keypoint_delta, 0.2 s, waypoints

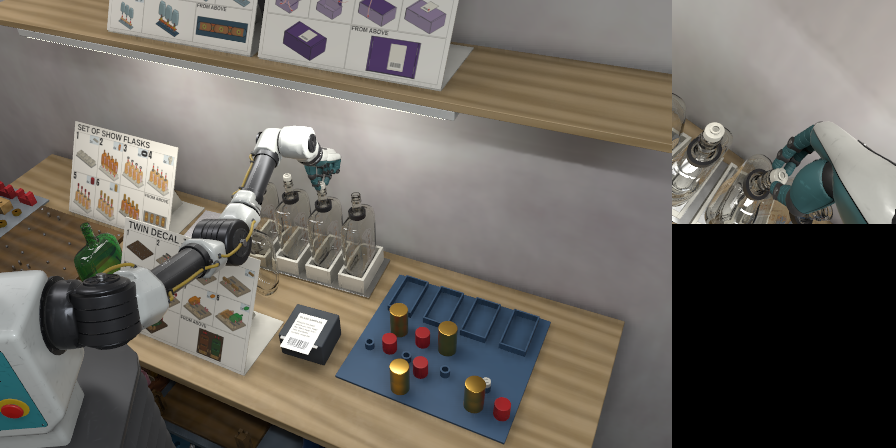R -122 1024 1373, 0 100 1, 42 -1 91, 12, tips 14 32 124, 23 58 126, 5 60 125, -10 43 56, -22 42 51. Base. Camera 1328, -5 65 76, 100 8 0

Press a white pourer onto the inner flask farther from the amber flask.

R501498501505500510495500488t504528489i497486495m500489495r500500500l500500500 B500500500
